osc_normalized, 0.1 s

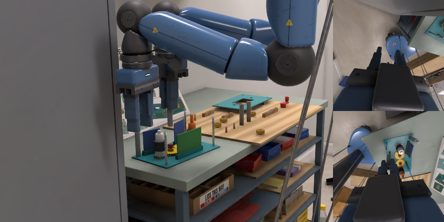R 423 77 165, 0 -1 -100, 97 -23 0, 12. L 371 289 173, 0 0 -100, 0 -100 0, 39. Base. Camera -204 1116 451, 51 -83 -24, -86 -51 -4

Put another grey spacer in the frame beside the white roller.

[0.002, 0.040, -0.006, 0.000, 0.000, 0.000, 0.80, 0.000, 0.000, 0.000, 0.000, 0.000, 0.000, 0.18, 0.000, 0.000, 0.000]
